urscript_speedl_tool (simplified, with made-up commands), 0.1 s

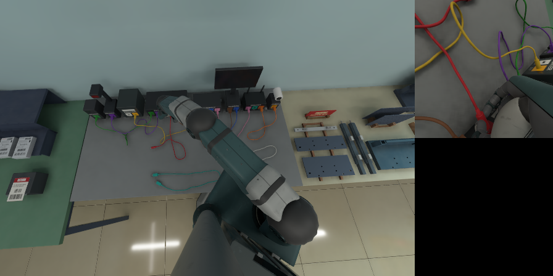R -227 871 493, 36 83 43, -89 44 -10, 2, tips 18 34 107, 19 56 108, 6 45 63. Base. Head 31 69. Camera 903, 0 93 36, 100 0 0

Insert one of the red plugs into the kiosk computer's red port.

speedl(in_tool([-0.002, 0.005, 0.007, 0.00, 0.00, 0.00]), a=5)
rq_move(255)
set_thumb([0.000, 0.000, 0.000])
set_index([0.000, 0.000, 0.000])
set_middle([0.000, 0.000, 0.000])
set_base([0.000, 0.000, 0.00])
set_head([0.00, 0.00])
